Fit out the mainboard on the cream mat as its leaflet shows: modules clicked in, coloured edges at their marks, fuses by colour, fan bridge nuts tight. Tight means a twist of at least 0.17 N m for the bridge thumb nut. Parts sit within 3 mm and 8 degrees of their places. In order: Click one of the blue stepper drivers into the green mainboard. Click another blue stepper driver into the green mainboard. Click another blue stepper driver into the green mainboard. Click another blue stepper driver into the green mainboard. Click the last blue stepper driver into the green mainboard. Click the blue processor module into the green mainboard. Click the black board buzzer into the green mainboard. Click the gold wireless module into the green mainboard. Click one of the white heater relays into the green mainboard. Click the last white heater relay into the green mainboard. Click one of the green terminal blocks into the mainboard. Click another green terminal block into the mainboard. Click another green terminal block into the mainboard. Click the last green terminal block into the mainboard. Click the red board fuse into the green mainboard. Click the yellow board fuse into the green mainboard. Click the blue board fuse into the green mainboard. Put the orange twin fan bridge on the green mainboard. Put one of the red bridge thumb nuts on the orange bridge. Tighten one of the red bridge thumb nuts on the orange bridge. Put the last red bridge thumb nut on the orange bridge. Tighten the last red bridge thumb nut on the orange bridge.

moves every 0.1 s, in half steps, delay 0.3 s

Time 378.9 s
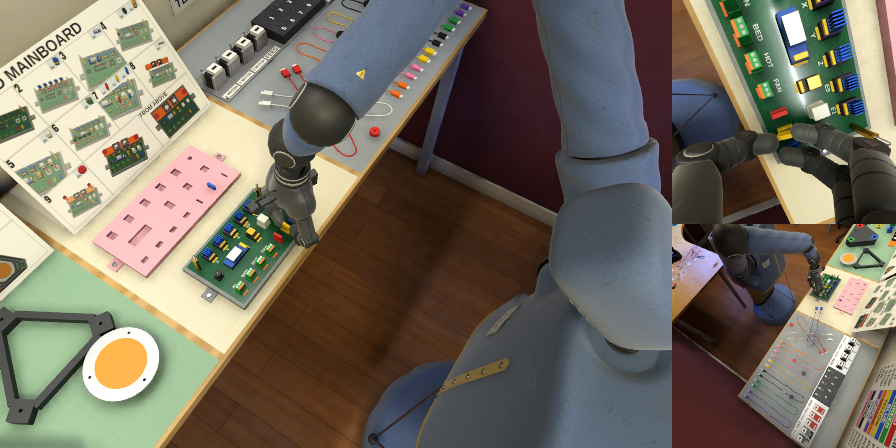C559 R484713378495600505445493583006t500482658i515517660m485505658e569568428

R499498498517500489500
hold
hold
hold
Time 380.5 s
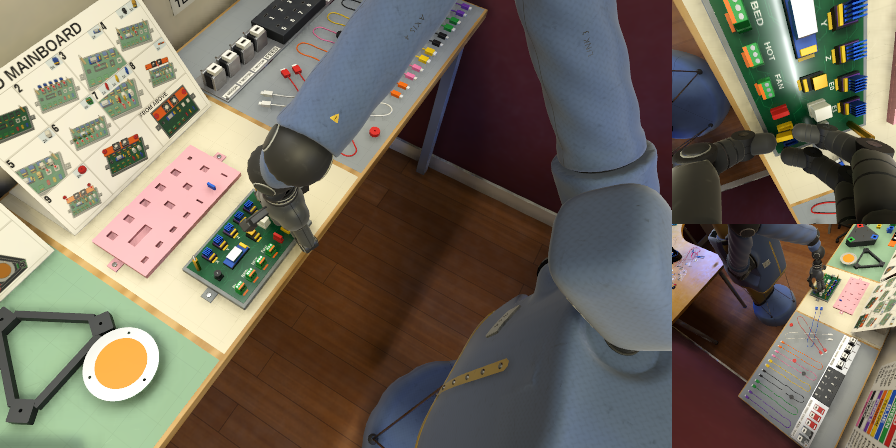C559 R484713378504598521441485580012t500479659i515519660m485508658e556562409

Rm500504501
hold
hold
R501488497
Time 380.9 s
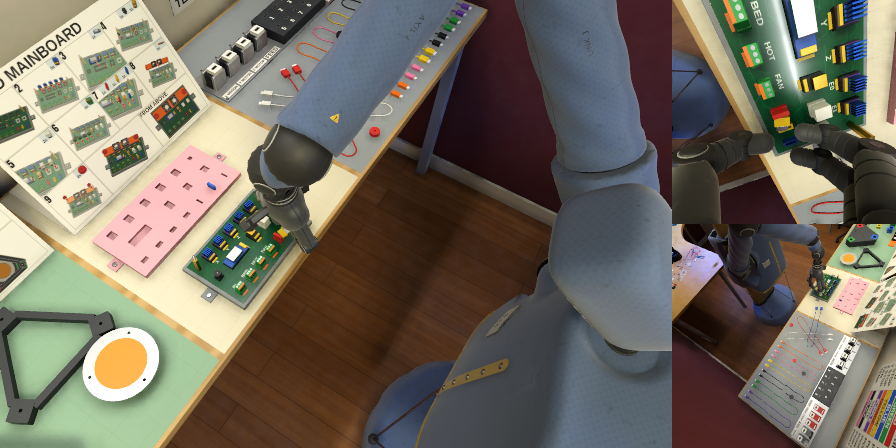C559 R484713378504598521441485580020t500478658i515521660m485519659e556562409

R500480496501498502500
R497476492499490503500
R494480490497478507500e523490502
R488488484495464510500e530494514
R486494481494454513500e531500528
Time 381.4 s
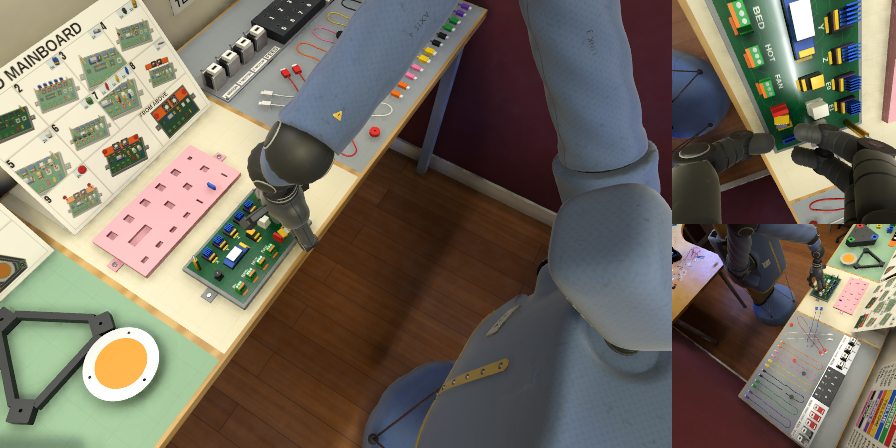C559 R484710378503598522440485579020t500478658i515520660m485520660e558561409

R485498479491454513500e528508537
R487500482493460511500e524512542
R492506486495472508500e512516535
R495508492496484505500e505514523
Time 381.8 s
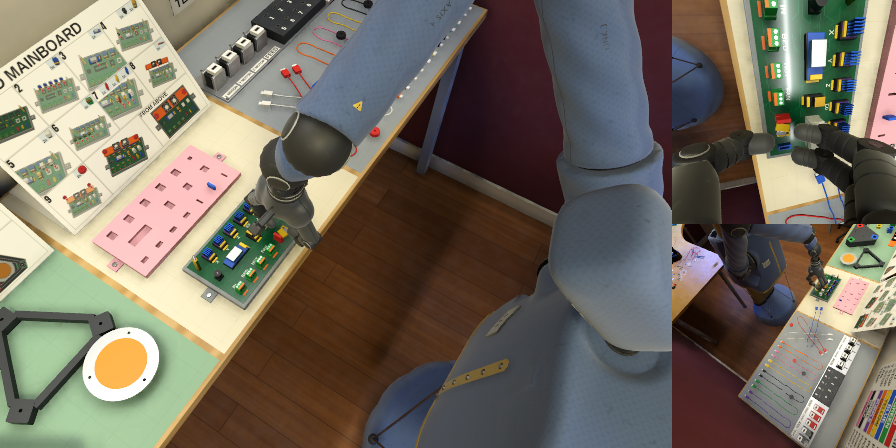C559 R481708375491598517422482560020t500478658i515520660m485520660e564560411

hold
hold
hold
R501504497
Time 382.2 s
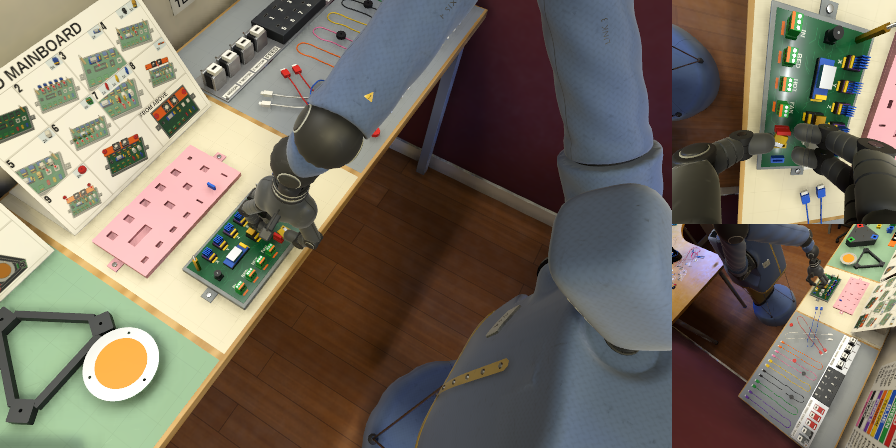C559 R479710373483598511414480546020t500478658i515520660m485520660e567562416

R501510497497500499500
R501512497
R502510499
R501508497
R499506498
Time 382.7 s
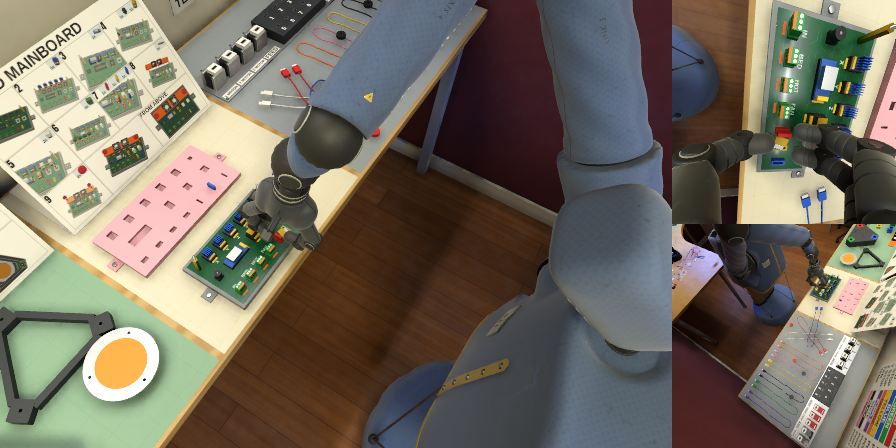C559 R479711373483598510414480546020t500478658i515520660m485520660e566563418

R499502498
hold
R501500497
hold
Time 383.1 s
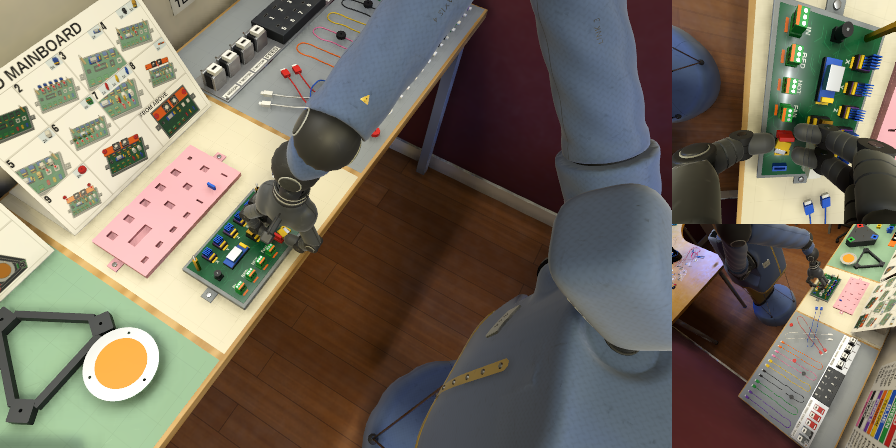C559 R479713373483598510414481547020t500478658i515520660m485520660e565564419

hold
Rt500505500i500496500m500496500
Ri500495500
Rt500505500i500495500m500495500
Rt500501499i500499499m500499500
Rt500502498i500499499m500499499
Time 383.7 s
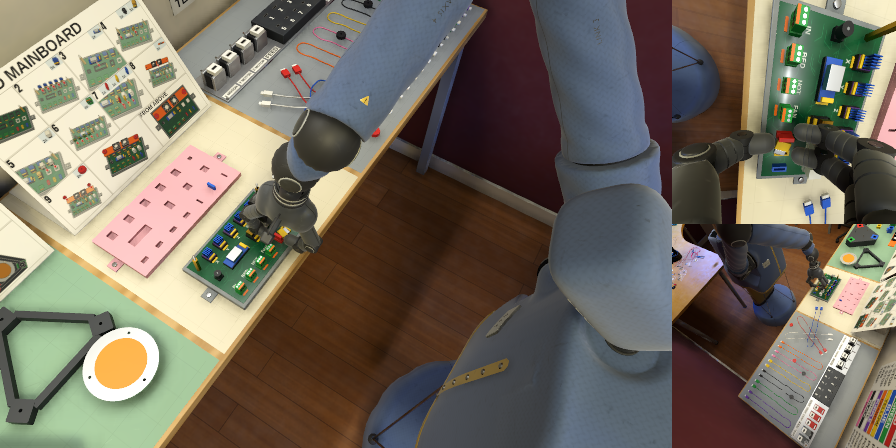C559 R479714373483598510414481547018t500479659i515520660m485519660e564564419

hold
Rt500502499i500498500m500497499
hold
hold
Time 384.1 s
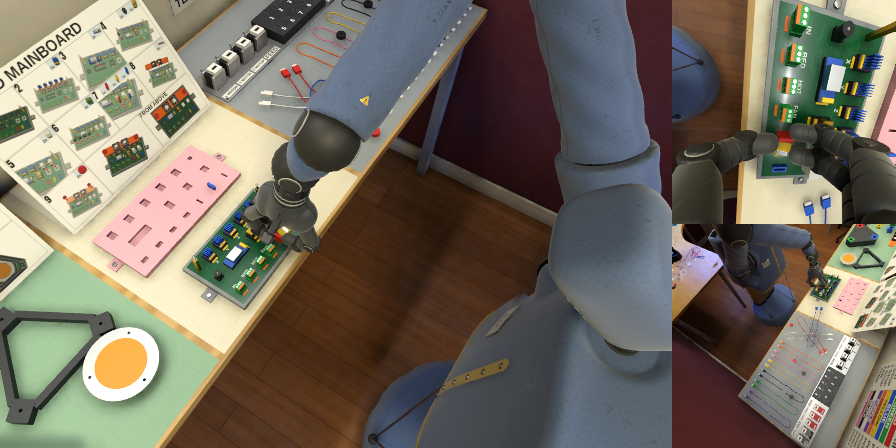C559 R479714373483598510414481547011t500482658i515516659m485517660e564564419

hold
R502496499
R502492499
R501488497
R499486498t500503499
R499482498m500496498
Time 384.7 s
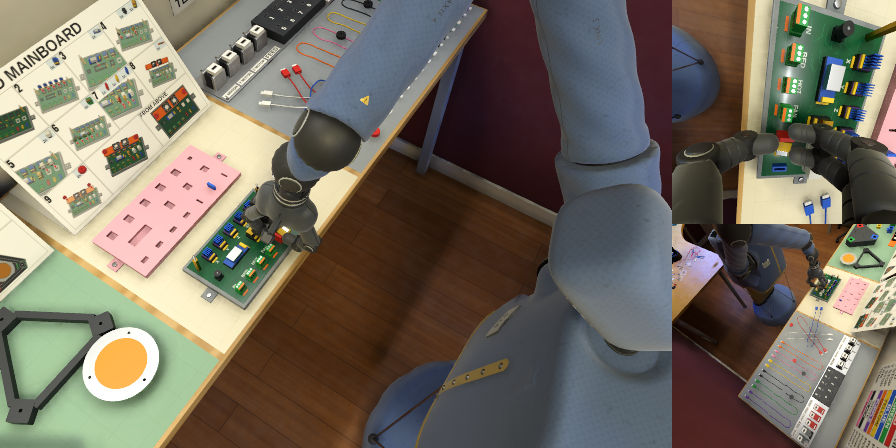C559 R479713373483598510414481547010t500483658i515514659m485517660e565564419

R501478497
R502478496
R501482497
hold
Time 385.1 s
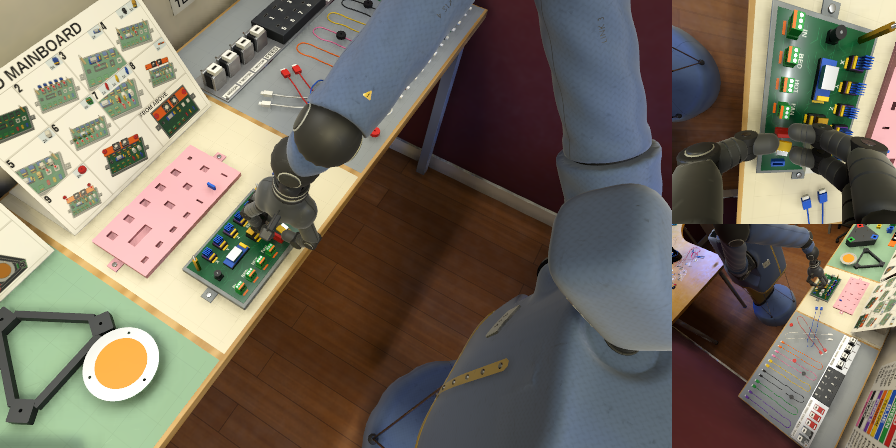C559 R479710373483598510414481547010t500483658i515514659m485517660e566563419

hold
R501498497
hold
R501494497
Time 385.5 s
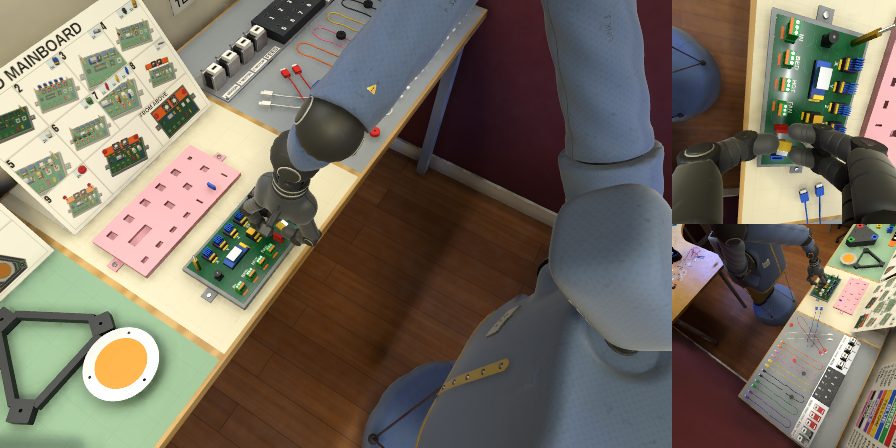C559 R479708373483598510414481547010t500483658i515514659m485517660e569562418

R501486497
R499476498500504500500e512490493
R497464502502522499500
R493456504502546499500
R490458506500570500500
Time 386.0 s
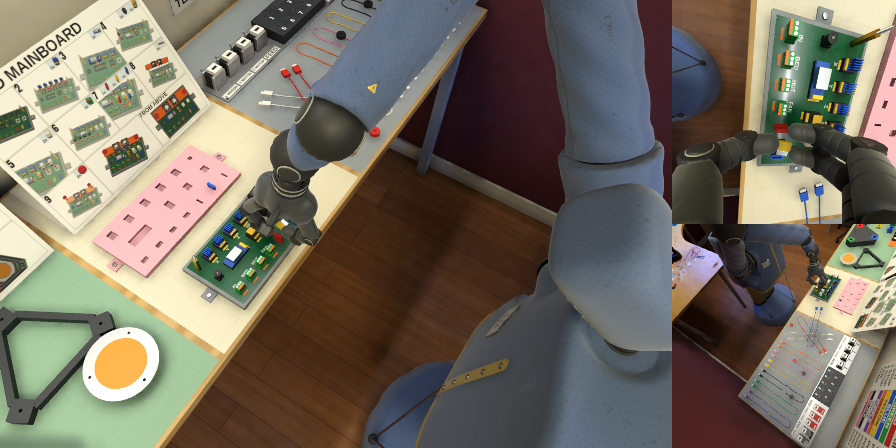C559 R479707373483598510414481547010t500483658i515514659m485517660e569562418

R487464510501588502500e477492467
R486472511503598501500e465494463
R486476508503600501500e458502470
R486480508502600499500e456512483
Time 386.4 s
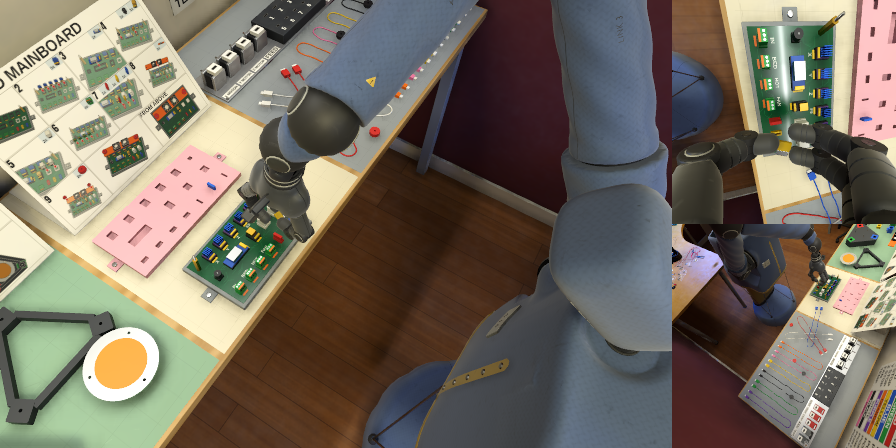C559 R478699374488598514432481571010t500483658i515514659m485517660e570558414

R487484510502600499500e457518492
R487486510503600501500
R487486510503600501500
R489488512503600501500
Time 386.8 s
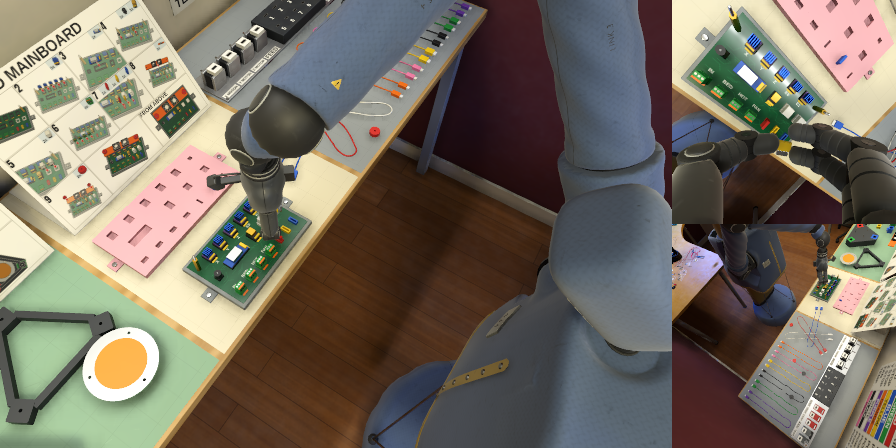C559 R475694377501598520496480598010t500483658i515514659m485517660e563558408

R487490513503600501500e472534531
R487490513500600500500e481538545
R489490512498600501500e491544562
R490492514495600503500e504552578
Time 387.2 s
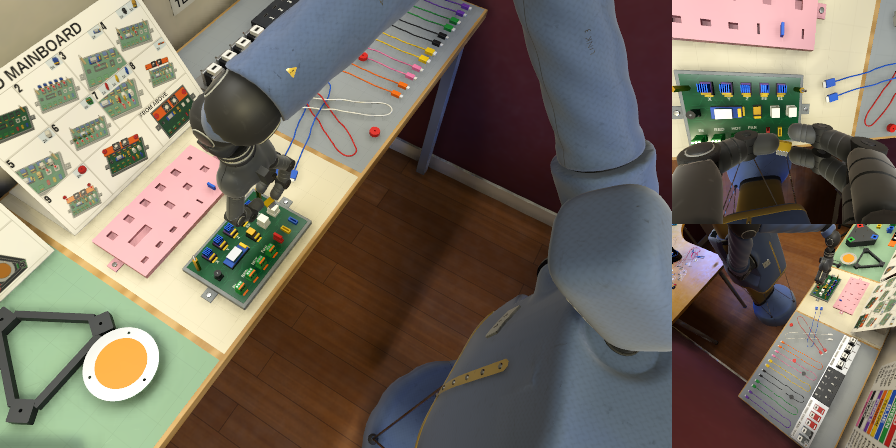C559 R473691380514598515563479575010t500483658i515514659m485517660e556564411

R491494515492600503500e516560589
R490494514489598502500
R490494514489596502500
R490494514488594500500
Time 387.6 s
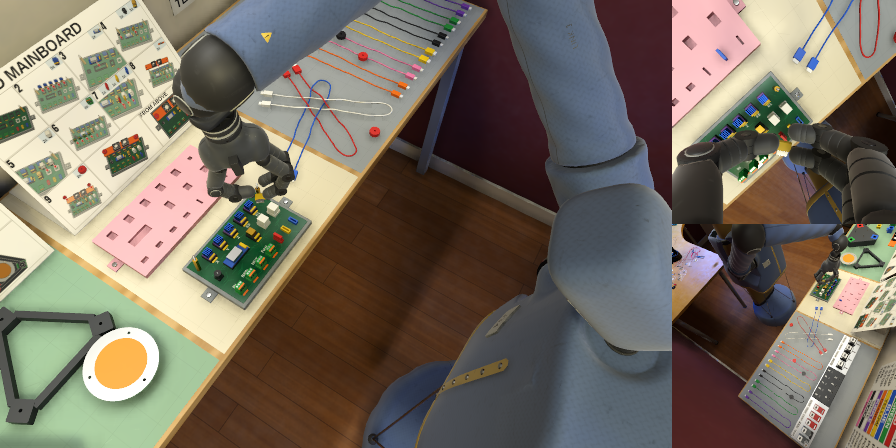C559 R471690382520598500597481513010t500483658i515514659m485517660e555573423

R492496514485594498500e548582600
R492498514480592498500e556586597
R491498513480590498500e563588593
R491498513479590497500e563592586
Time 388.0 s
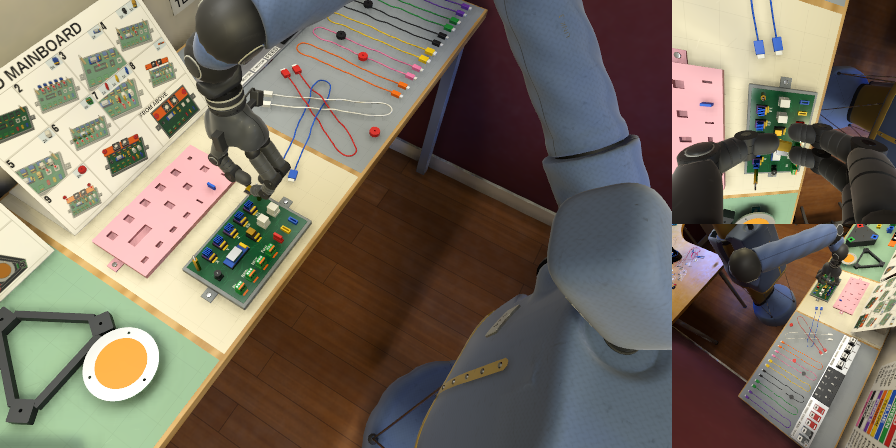C559 R468689386512597480583479447010t500483658i515514659m485517660e561587444

R491498513475590494500e566594579
R491498513470590493500t500502500i500499500m500495498e570596574
R491500513468590490500e567594566
R491502515465590489500e565590556
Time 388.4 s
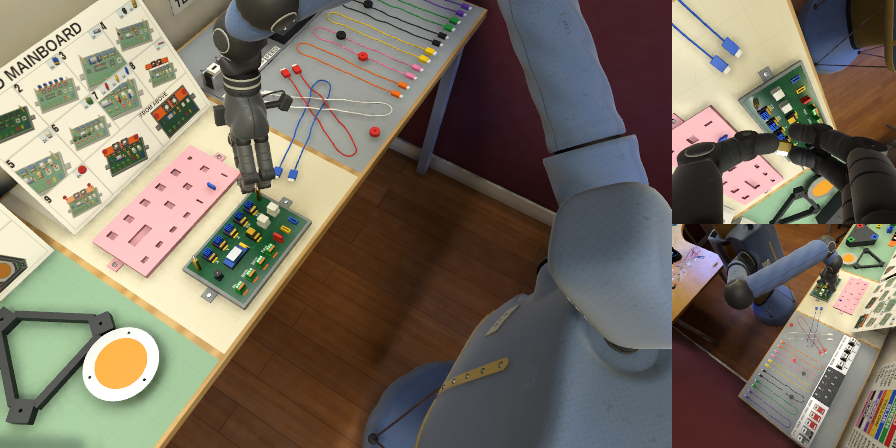C559 R466689389495593464532468411010t500483658i515514659m485517660e573605462

R490504514461590487500e566588549
R489504516456590483500e564586542
R489506516454588479500e558582537
R486508516450584477500m500497498e552578531
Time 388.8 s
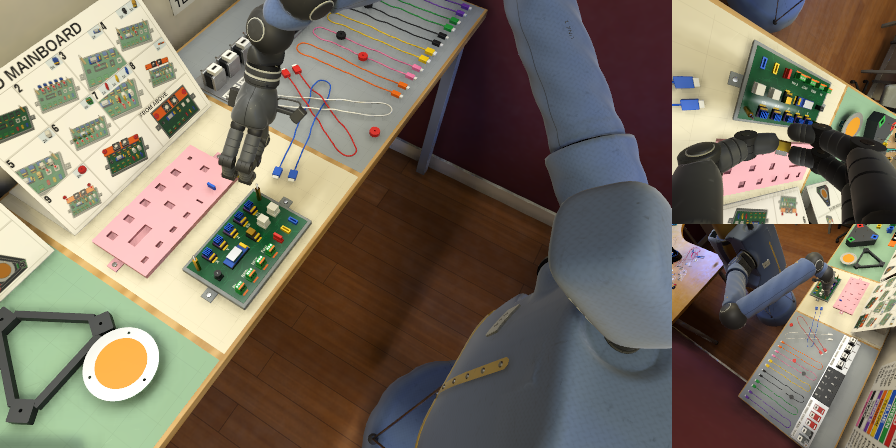C559 R463689392475585454470448420010t500482659i515513659m485516660e587623475

R485508517445580476500e549578526
R482512521438574473500i500501500m500497499e548582524
R480518524433568471500e549584521
R474530530430554478500e554588518
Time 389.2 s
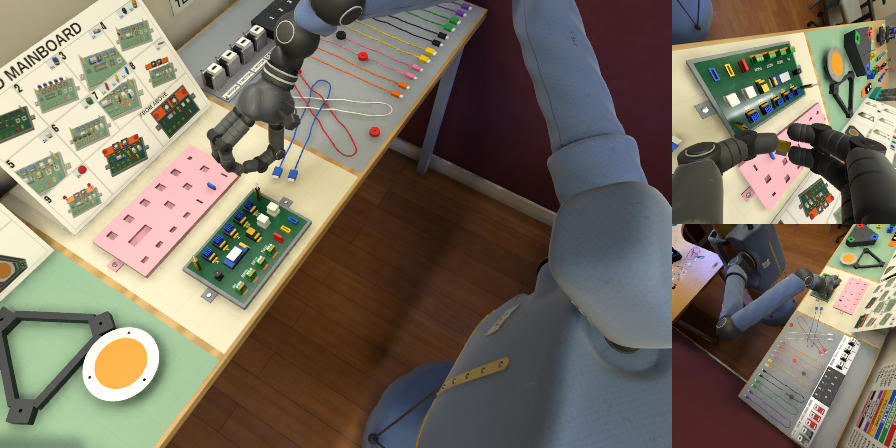C559 R460691396456575451425439474010t500482660i515513659m485516660e598638483

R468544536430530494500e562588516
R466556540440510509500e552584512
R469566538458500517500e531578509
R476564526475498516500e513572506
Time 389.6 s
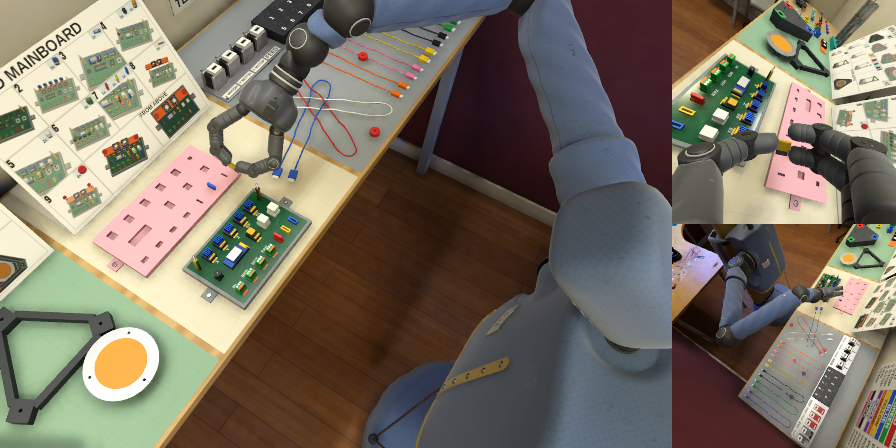C559 R455695401443560443418460540010t500483660i515514659m485516660e607655487

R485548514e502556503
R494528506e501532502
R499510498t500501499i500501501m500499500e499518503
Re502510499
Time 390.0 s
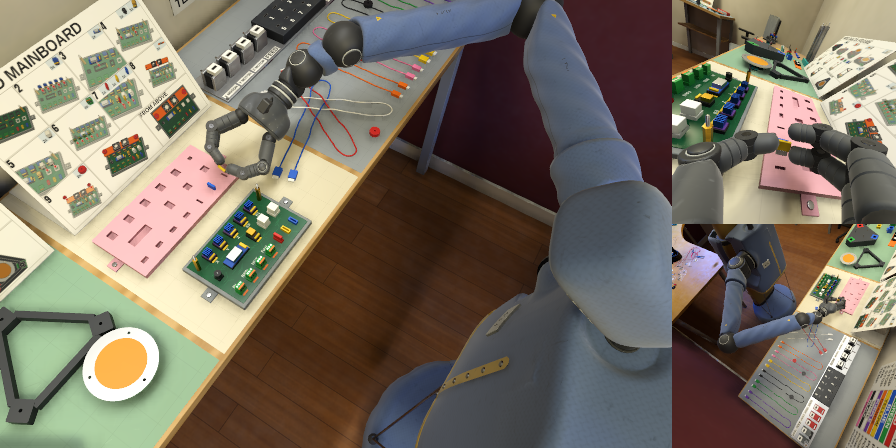C559 R449707409438535430422469554010t500483660i515514659m485516660e613670488

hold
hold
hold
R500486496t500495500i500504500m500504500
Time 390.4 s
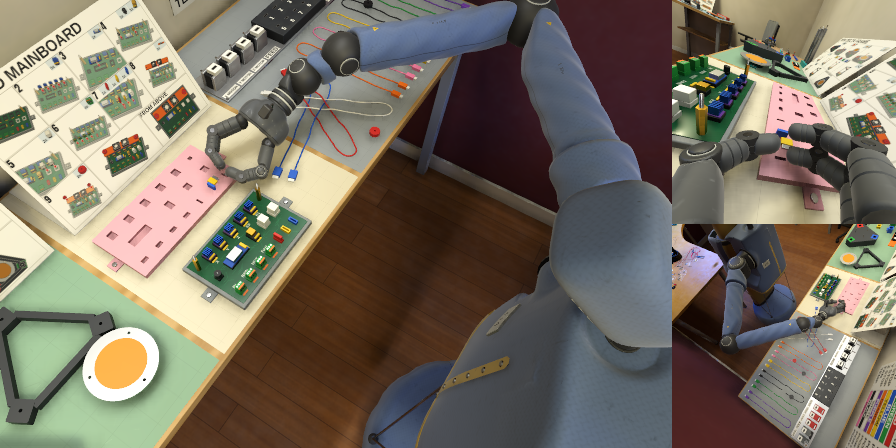C559 R448711410437533430422469555007t500484658i515514660m485514660e613674488

R497476495503500498500t500494500i500506500m500506500
R490476492513498490500i500505500
R484482489523496481500
R480490487537494472500
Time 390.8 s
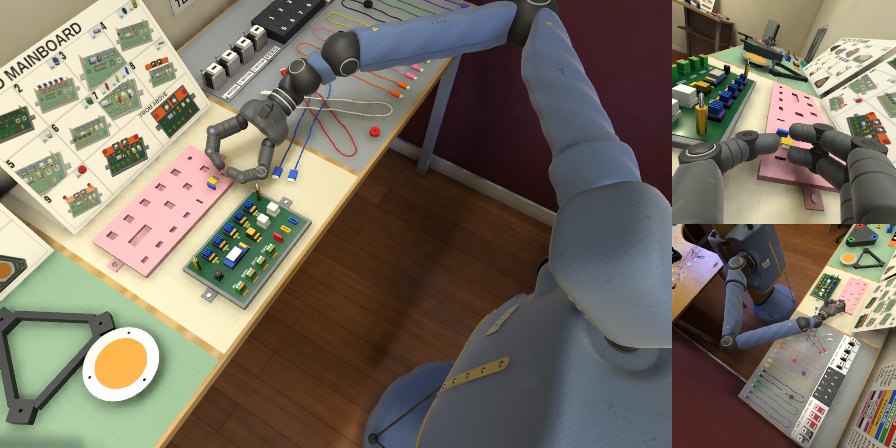C559 R448711410437533430422469555010t500483658i515515660m485515660e613674488

R483498487545494467500
R485500488549494465500
R489502490549494462500
R489502490551492461500
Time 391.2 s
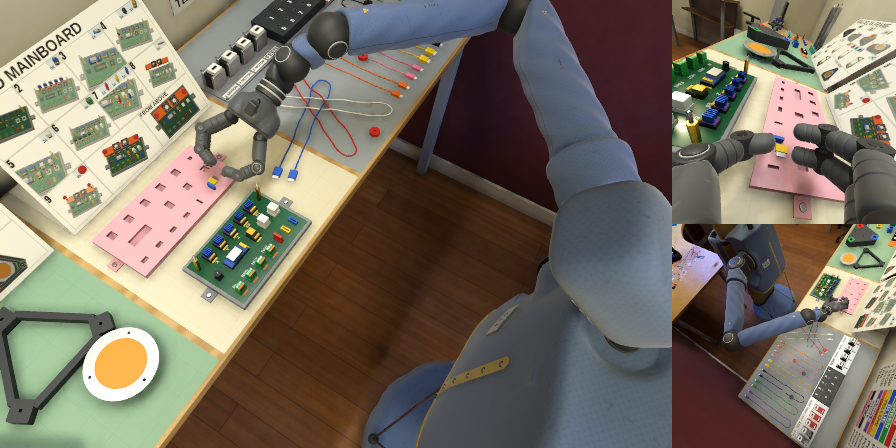C559 R445708408444551434417471548019t500478658i515520660m485520660e603662487

R492502491550492464500
R493502493547494466500e377384416
R496502493545494467500
R495500492545494467500
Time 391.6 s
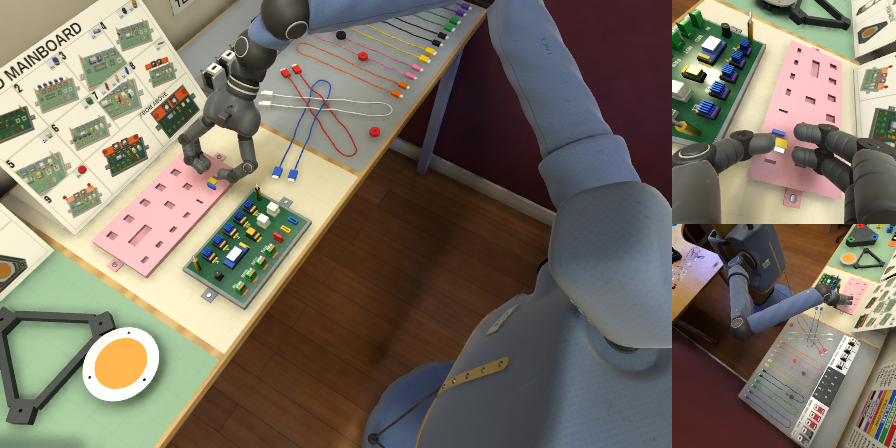C559 R443710407464581454408479535019t500478658i515520660m485520660e579639479

R495502492544494468500e383416389
R496500493534496474500e410422398
R499498494523498483500e442434418
R501496497514498492500
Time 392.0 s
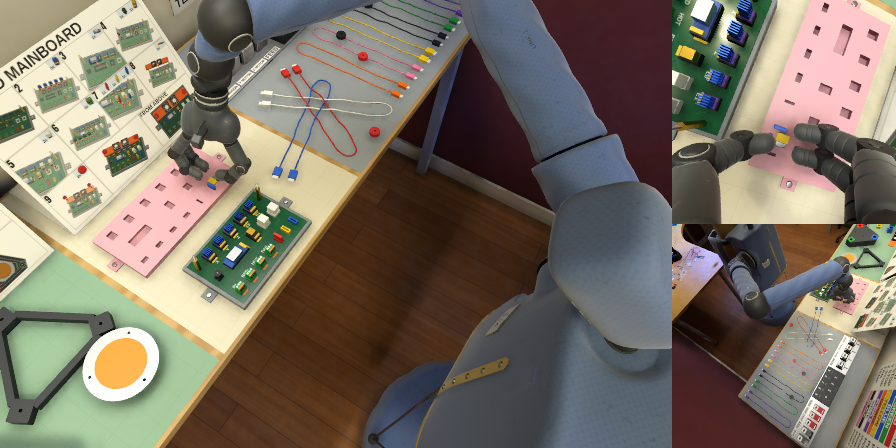C559 R442711406487597481404492525019t500478658i515520660m485520660e555617461

R502500499
hold
hold
hold
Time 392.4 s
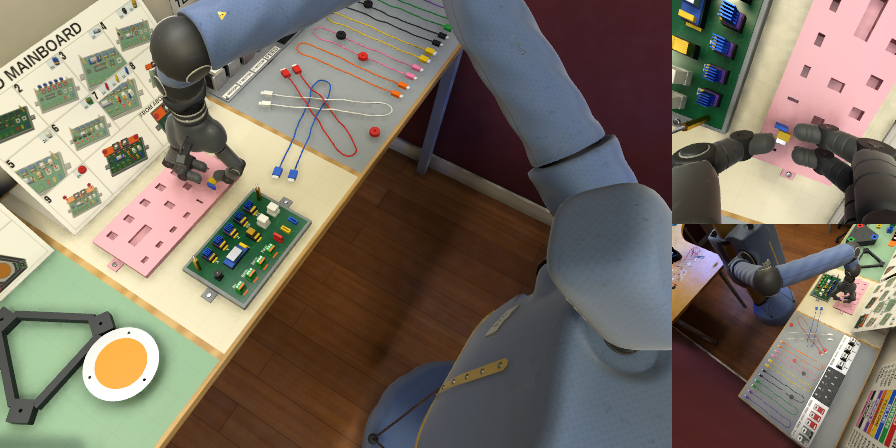C559 R442711406501600498403501523019t500478658i515520660m485520660e543604445

hold
R501504494e497496495
R501510494e496490490
R501514494503500501500e496492490
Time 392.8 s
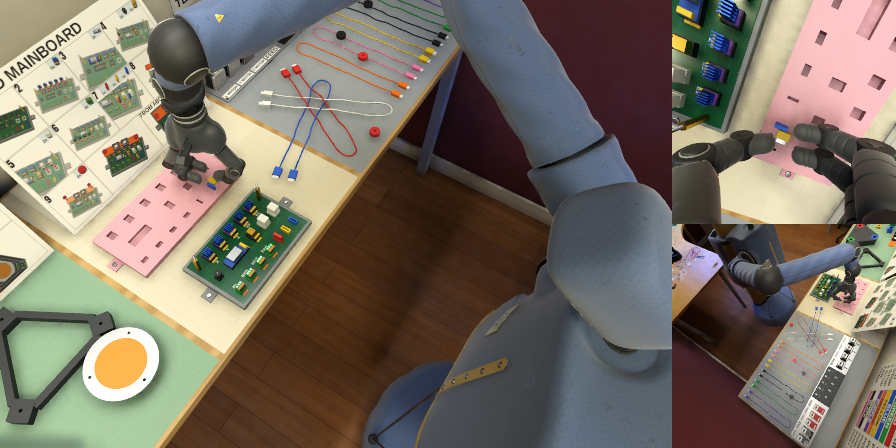C559 R442711406501600499403501522019t500478658i515520660m485520660e542604444

R500516496e496496493
R501514497e496500498
R499506498
R502502499
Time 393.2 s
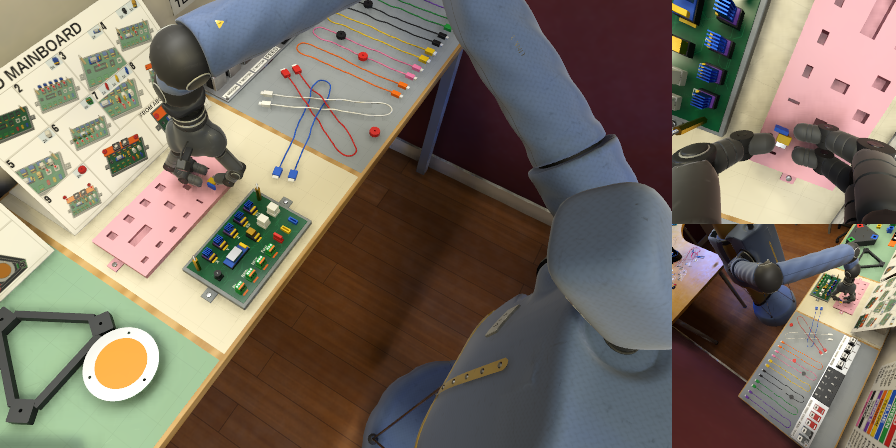C559 R442714405501600500402501522019t500478658i515520660m485520660e542602443

R502500499
hold
R501498497t500504500i500496500m500496500
Rt500502500i500498500m500499500
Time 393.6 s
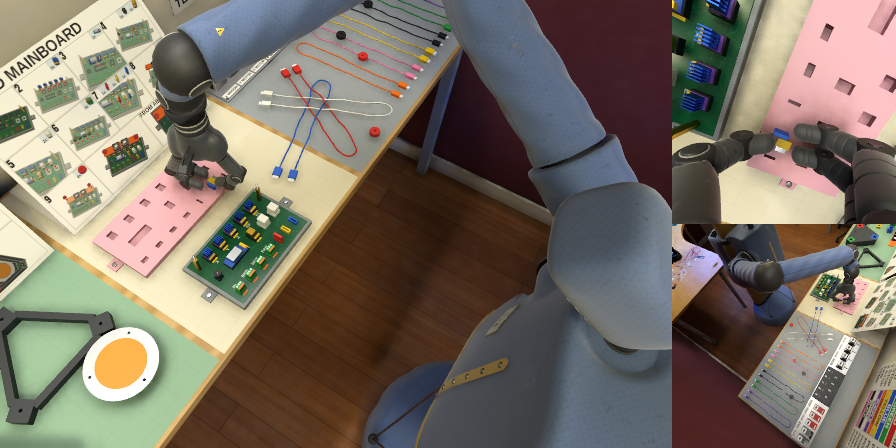C559 R442716406501600500403501522019t500478658i515520660m485520660e542601442

Rt500503499i500498499m500498499
Rt500499500m500499500
Rt500502499i500498499m500498499
hold
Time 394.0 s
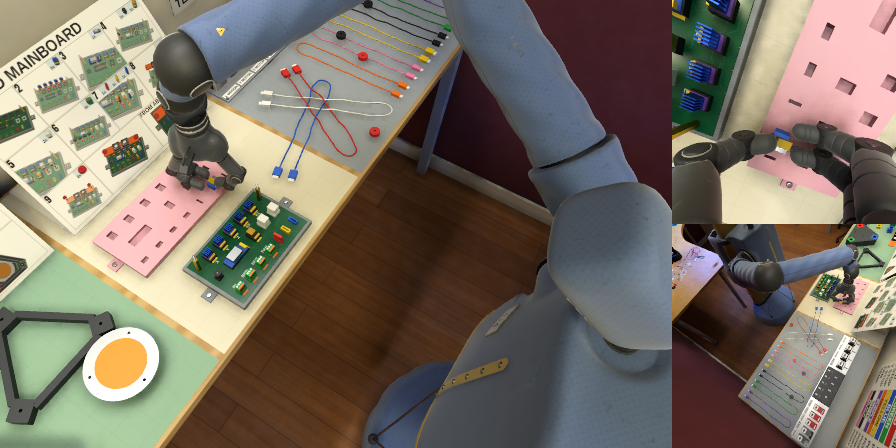C559 R442716406501600500403501522015t500481658i515518660m485518660e542602442

Rt500502501i500499501m500498501
Rt500500501i500500501m500499500
R499498498t500501500i500499500
R498498501
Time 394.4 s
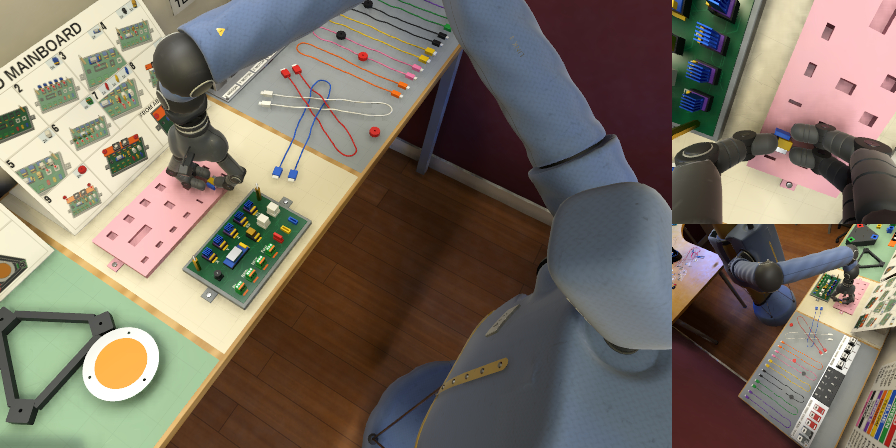C559 R442716406501600500403501522012t500482657i515517659m485517659e542602442

R496498505t500502499i500498499m500498499
R494496509
R492496510
R492498510
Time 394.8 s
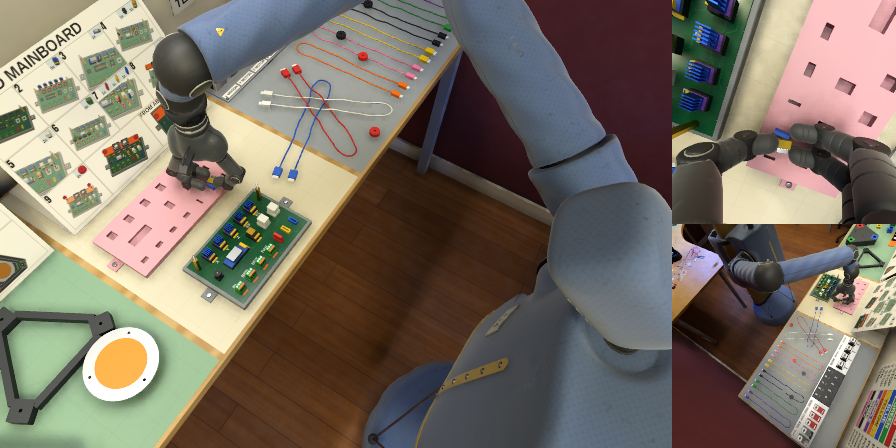C559 R442716406501600500402501522011t500482658i515516660m485517660e542602442

R494498506
hold
R500496500
Rt500501500m500499500
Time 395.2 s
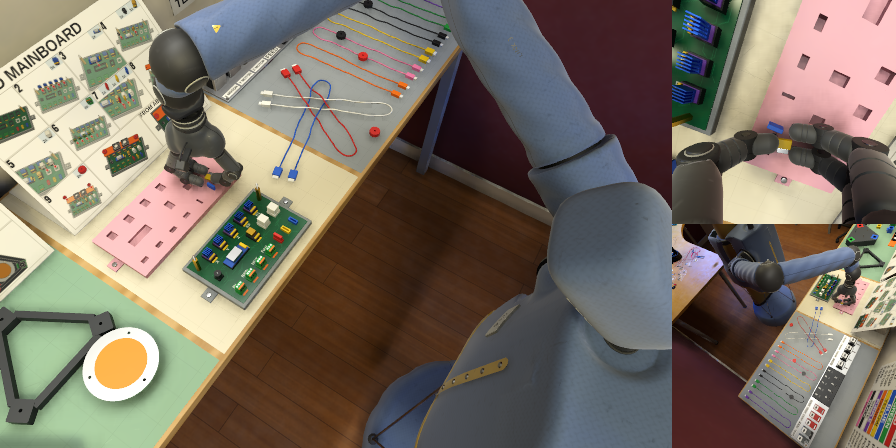C559 R440716408501600500403501522011t500482658i515515659m485517660e541602442

Rt500499500i500501500m500501500
R501498497t500497500i500503500m500502500
Rt500496500i500504500m500504500
Ri500504500m500503500
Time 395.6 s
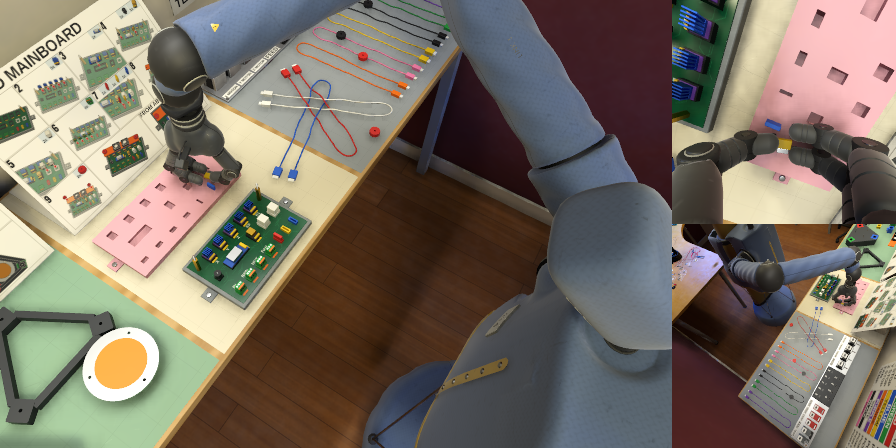C559 R440716409501600500403501522011t500483658i515515659m485517660e541602442

hold
Ri500502501
hold
hold
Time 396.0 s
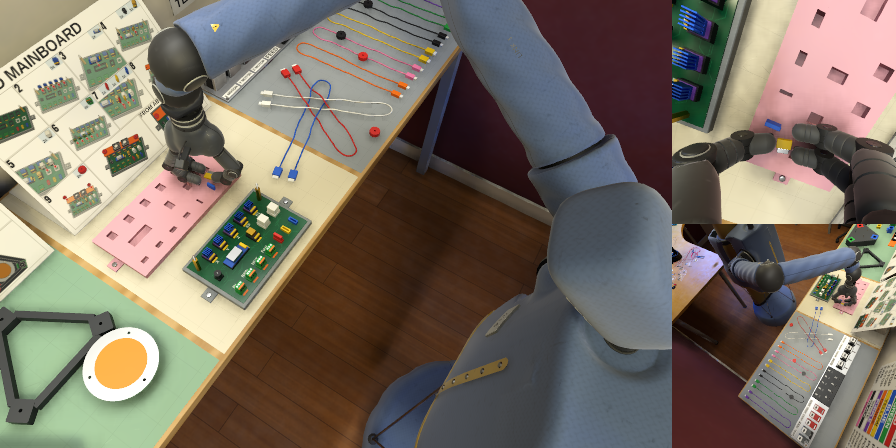C559 R440716409501600500403501522018t500479658i515519659m485520660e541602442

hold
R500498496499488498500
R500496496498476497500
R500496496497470495500e493494488
R500496496495472496500
R500498496498482497500
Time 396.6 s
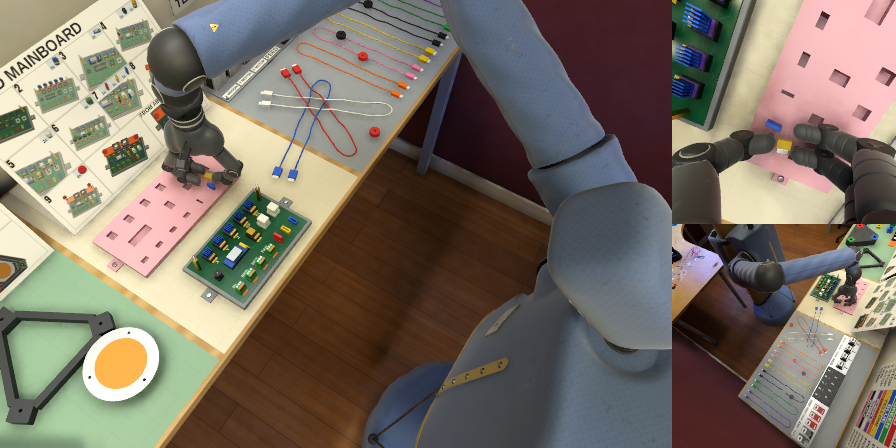C559 R440716409502600499401502516019t500478658i515520660m485520660e541602442

R501502497
R501502497
R501502497
hold
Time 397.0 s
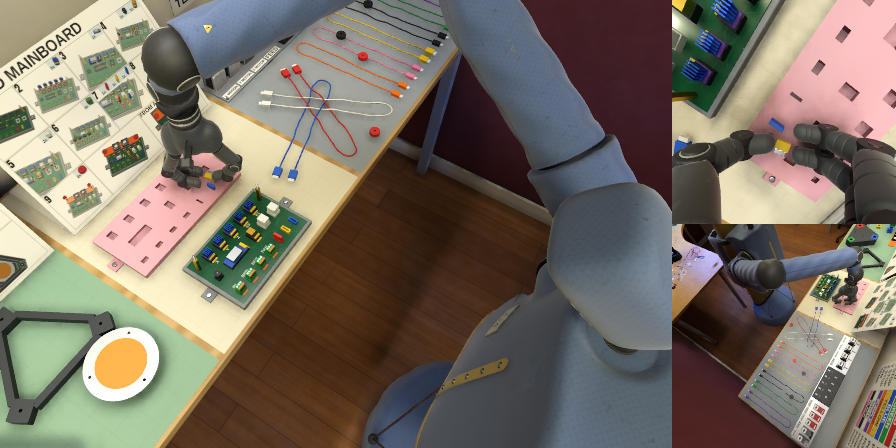C559 R440716408504600498400504500019t500478658i515520660m485520660e539601440

hold
Rm500500501
R500502496t500505500i500496500m500497501
Ri500495500m500496501
R501502494500500500500m500496500
Rt500503500i500496500m500496500
Rt500500499i500501500m500500501
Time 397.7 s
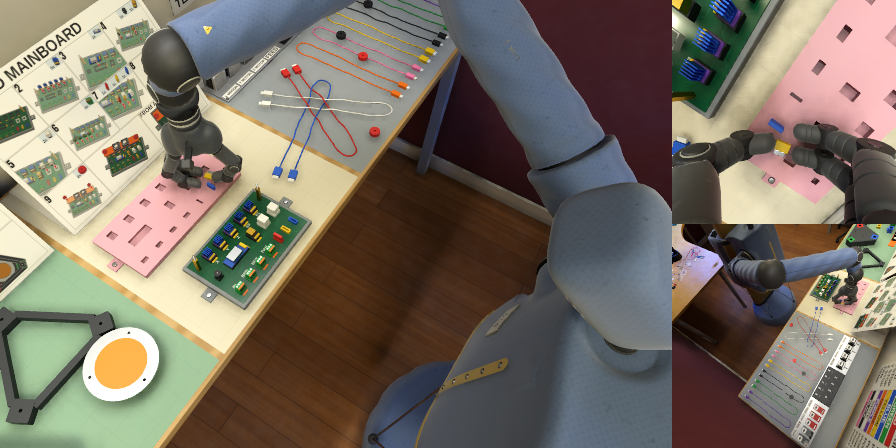C559 R440717408504600498400504500017t500479658i515519660m485519659e539601440

Rt500502498i500500499m500499499
Rt500503497i500499499m500497499
Ri500498499
R502500499t500504498i500497499
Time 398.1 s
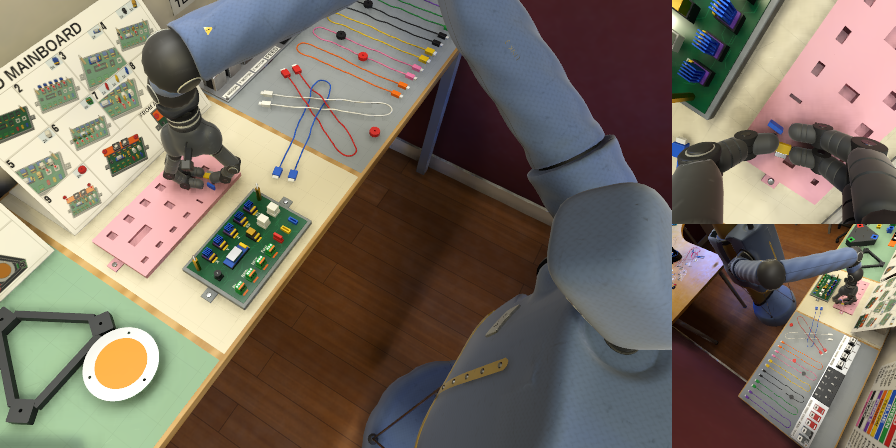C559 R440717408504600498400504500011t500482659i515514660m485517660e539601440

Rm500496499
hold
R501500497500500500500
hold
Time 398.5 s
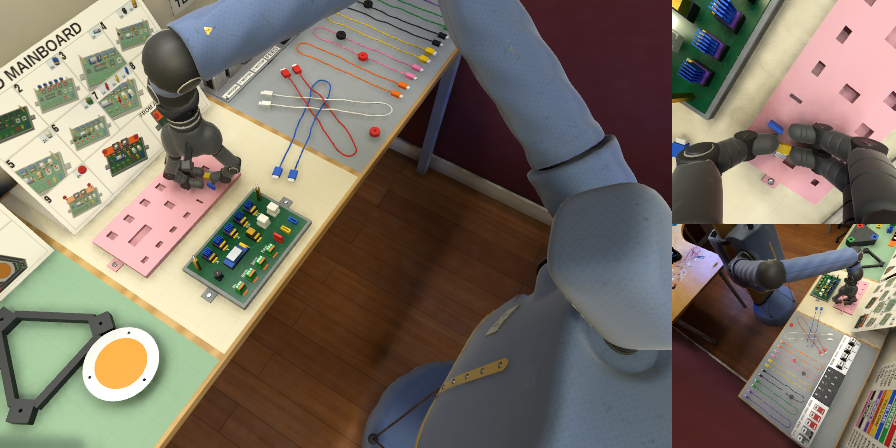C559 R440717408504600498400504500010t500483658i515513659m485517659e539601440

R501498497
R501494497
R501490497
R501484497
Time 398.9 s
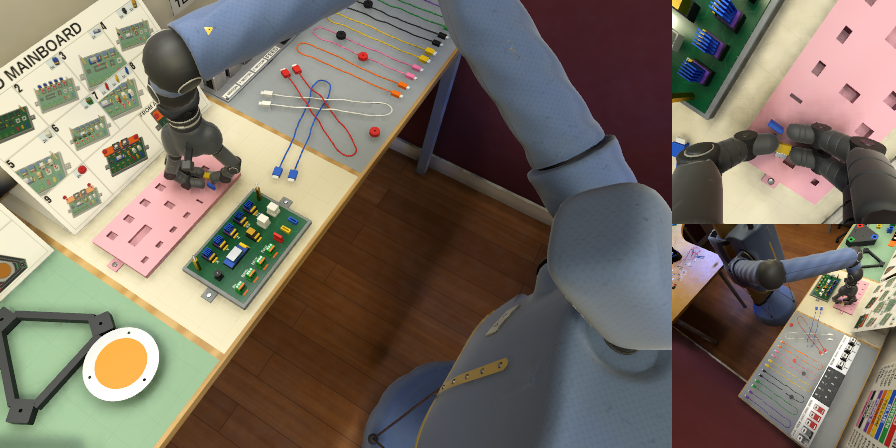C559 R440717408504600498400504500009t500483658i515512658m485517659e539601440

R501480497
R501480497
R502484499
R502488499m500494498
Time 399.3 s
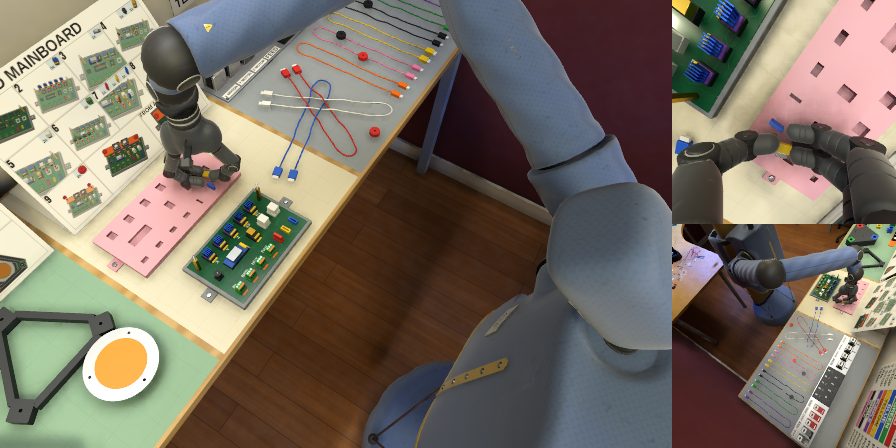C559 R440715408504600498400504500009t500483658i515512658m485518660e540601440

hold
hold
hold
R502488499e502494496
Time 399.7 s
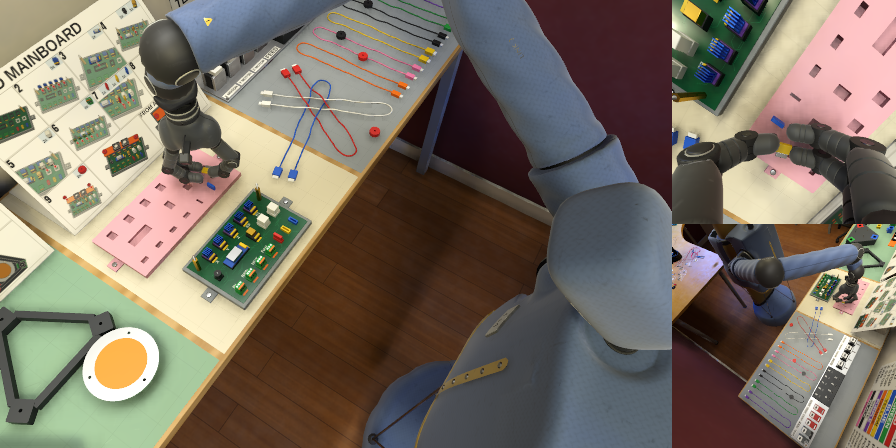C559 R440712408504600498400504500009t500483658i515512658m485518660e540599439

R502480499497500502500
R504476500484504508500
R509478504471508514500e563534574
R511482507462510519500e587548594
R512486504455510523500e599570606
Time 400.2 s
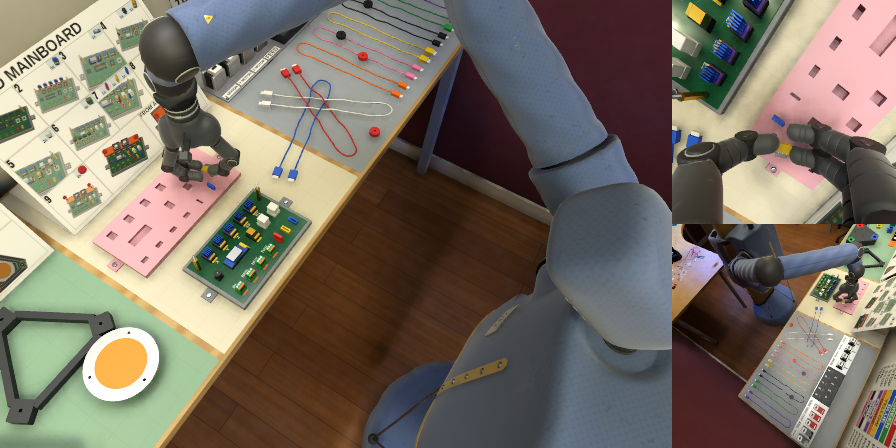C559 R440710408503600497400503500009t500483658i515512658m485517660e542598439

R512492504451512524500
R510494505451512524500
R512496504449512525500
R512498504446512527500e611642591
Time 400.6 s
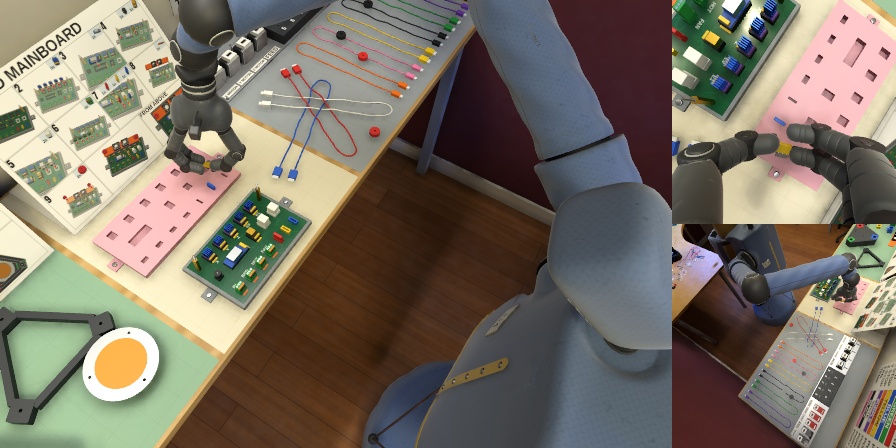C559 R441707408490596473401492507009t500483658i515512658m485517660e558606456

R515502505446512527500e609644576
R512502504448512526500e602642561
R511504503449512525500e590640545
R513506501451512524500e585634534
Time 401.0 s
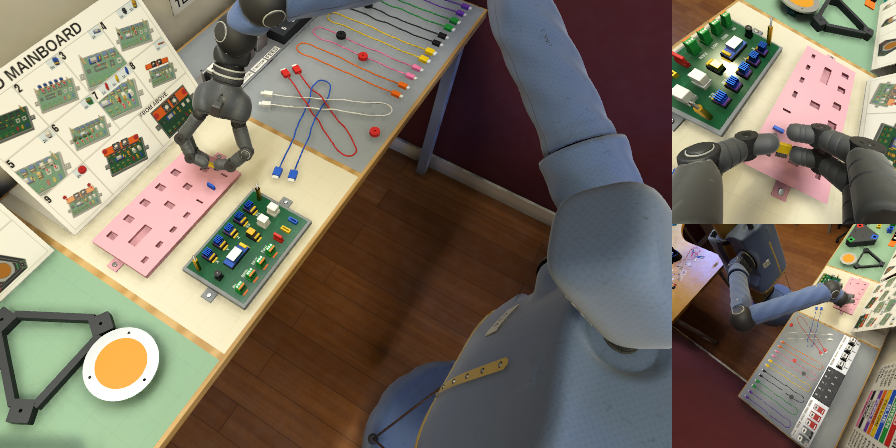C559 R443706409471577444404480521009t500483658i515512658m485517660e580631476

R513508501454512524500e579626524
R513510501459510521500
R513514501466508517500
R510518501479504511500t500504499i500499500m500493497
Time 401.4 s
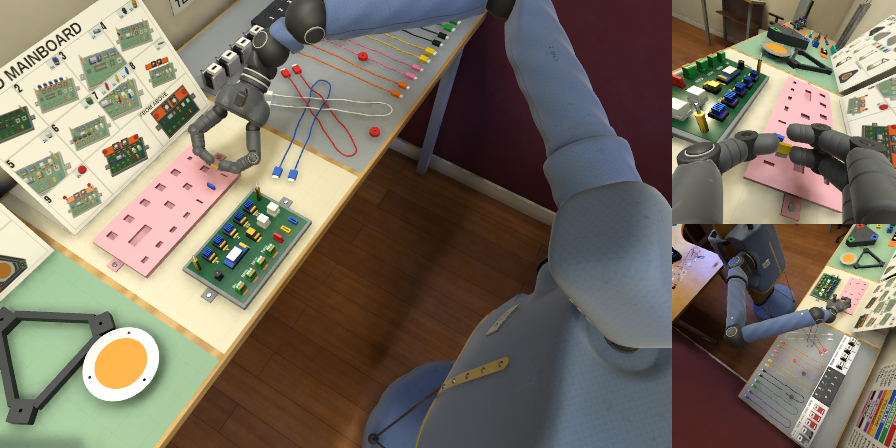C559 R445707410455548425411474537009t500483658i515512658m485517660e598657486

R510518501490502506500
R505510497
hold
R501500497
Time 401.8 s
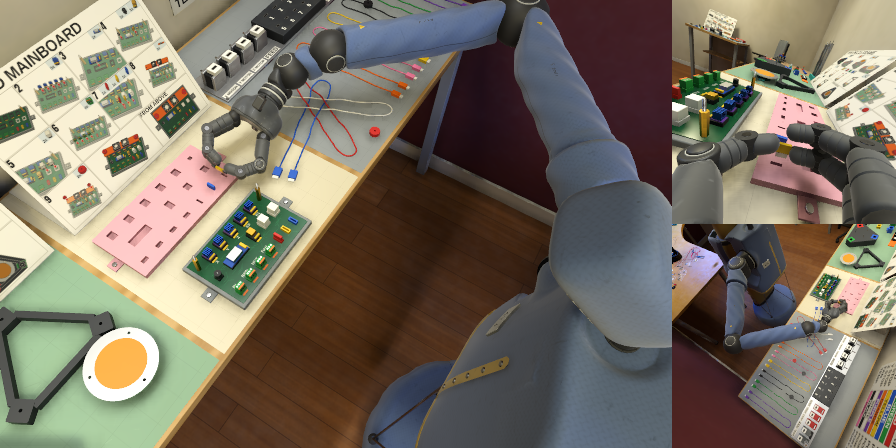C559 R447710410446525420416473548009t500483658i515512658m485517660e608674488

hold
hold
hold
R500498500
